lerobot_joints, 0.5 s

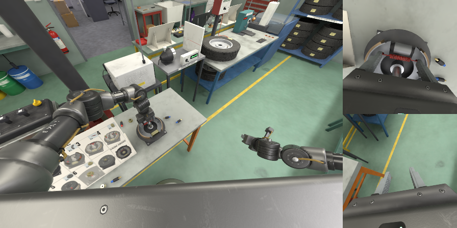R joints 33 78 -92 123 11 -60 -78, 388 -487 136, 59 -27 -76, -42 -91 0, 50. L joints 70 11 -99 60 -69 -10 -6, 567 145 78, -1 0 -100, 58 -82 -1, 93. Torso joints 899. Base. Camera 123 -4 785, 59 -3 -81, -5 -100 0
{"right_j1.pos": 33.1, "right_j2.pos": 78.2, "right_j3.pos": -91.5, "right_j4.pos": 122.6, "right_j5.pos": 10.9, "right_j6.pos": -59.7, "right_j7.pos": -77.9, "right_grip.pos": 46, "left_j1.pos": 70.2, "left_j2.pos": 11.3, "left_j3.pos": -99.5, "left_j4.pos": 59.9, "left_j5.pos": -69.0, "left_j6.pos": -10.1, "left_j7.pos": -6.4, "left_grip.pos": 85, "t1.pos": 899.1, "forward.pos": 0.0, "left.pos": 0.0, "turn_left.pos": 0.0}

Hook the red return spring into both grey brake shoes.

{"right_j1.pos": 33.2, "right_j2.pos": 78.2, "right_j3.pos": -91.5, "right_j4.pos": 122.5, "right_j5.pos": 10.8, "right_j6.pos": -59.6, "right_j7.pos": -77.8, "right_grip.pos": 46, "left_j1.pos": 70.0, "left_j2.pos": 11.3, "left_j3.pos": -99.6, "left_j4.pos": 59.9, "left_j5.pos": -68.6, "left_j6.pos": -10.2, "left_j7.pos": -7.0, "left_grip.pos": 98, "t1.pos": 899.1, "forward.pos": 0.0, "left.pos": 0.0, "turn_left.pos": 0.0}
